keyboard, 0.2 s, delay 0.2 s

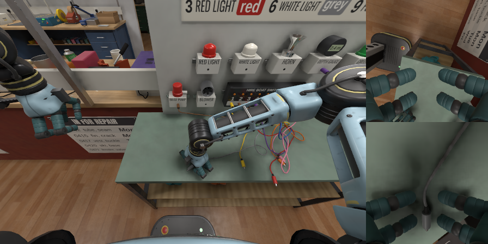R 50 504 207, 0 100 0, 65 0 -76, 25, tips 18 -20 109, 19 21 109, -19 21 109, -19 -21 109. L -327 281 230, 0 100 0, -27 0 96, 25, tips 19 21 109, 19 -21 109, -19 -21 109, -19 21 109. Base. Head 0 48. Camera 502, 0 74 67, 100 0 0

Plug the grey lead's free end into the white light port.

R> w1 middle 0 -1 0
